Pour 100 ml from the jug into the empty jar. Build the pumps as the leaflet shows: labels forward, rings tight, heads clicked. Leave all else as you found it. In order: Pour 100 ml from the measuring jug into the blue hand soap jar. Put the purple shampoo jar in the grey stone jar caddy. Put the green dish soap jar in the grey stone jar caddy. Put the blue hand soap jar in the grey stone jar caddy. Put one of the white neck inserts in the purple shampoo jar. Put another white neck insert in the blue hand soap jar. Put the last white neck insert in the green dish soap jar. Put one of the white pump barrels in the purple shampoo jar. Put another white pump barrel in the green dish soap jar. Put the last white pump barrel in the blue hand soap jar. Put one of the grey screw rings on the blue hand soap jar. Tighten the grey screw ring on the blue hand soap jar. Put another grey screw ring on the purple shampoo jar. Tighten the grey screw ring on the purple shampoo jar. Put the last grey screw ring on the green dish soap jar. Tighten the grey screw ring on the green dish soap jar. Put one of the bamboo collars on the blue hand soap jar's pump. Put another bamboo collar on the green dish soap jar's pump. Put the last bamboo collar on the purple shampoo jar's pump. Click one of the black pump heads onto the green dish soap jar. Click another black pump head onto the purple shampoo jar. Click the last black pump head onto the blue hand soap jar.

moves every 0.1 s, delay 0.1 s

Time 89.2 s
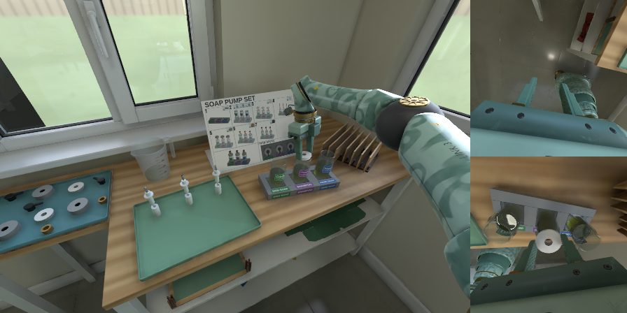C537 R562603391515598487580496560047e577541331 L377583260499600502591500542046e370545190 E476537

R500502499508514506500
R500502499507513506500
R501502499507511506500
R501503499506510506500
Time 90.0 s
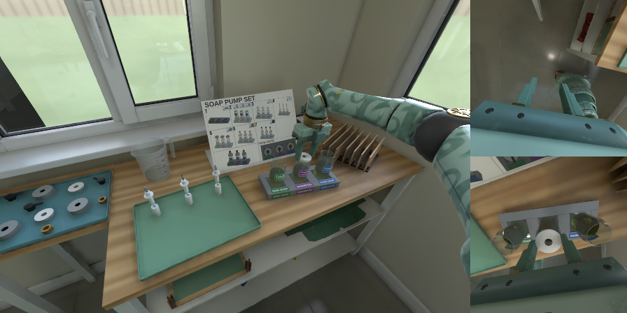C537 R562605391500600501595500532047e592543325 L377583260499600502591500542046e370545190 E476537

hold
hold
hold
hold
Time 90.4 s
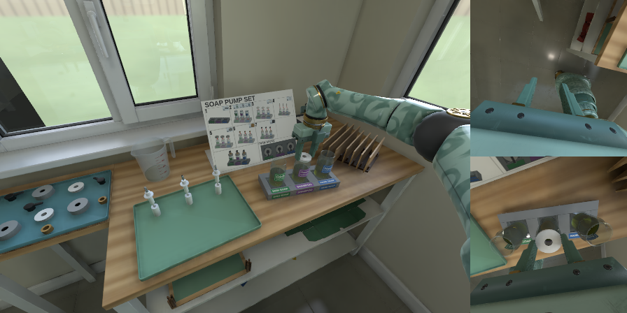C537 R562605391500600501595500532047e592543325 L377583260499600502591500542046e370545190 E476537

hold
R501501500
hold
hold
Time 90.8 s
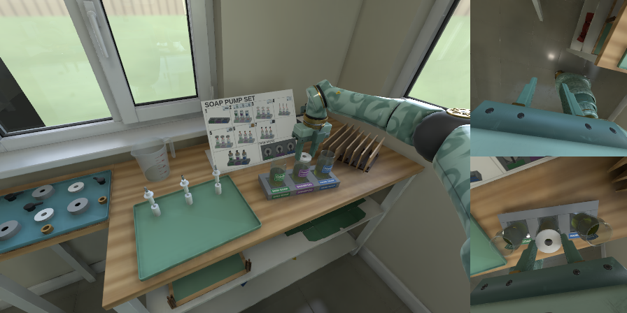C537 R562605391500600501595500532047e592544325 L377583260499600502591500542046e370545190 E476537

R501501500500500500515
hold
R500501499
hold
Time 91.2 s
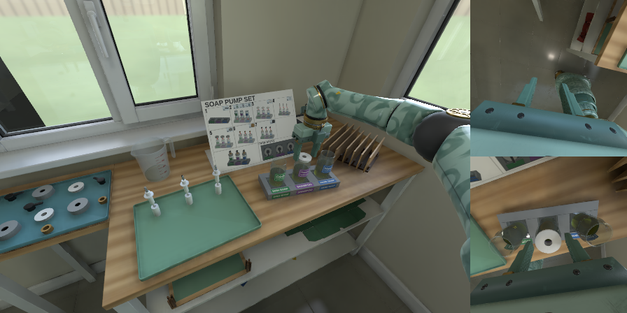C537 R562605391500600501595500532062e592544325 L377583260499600502591500542046e370545190 E476537

hold
hold
hold
hold
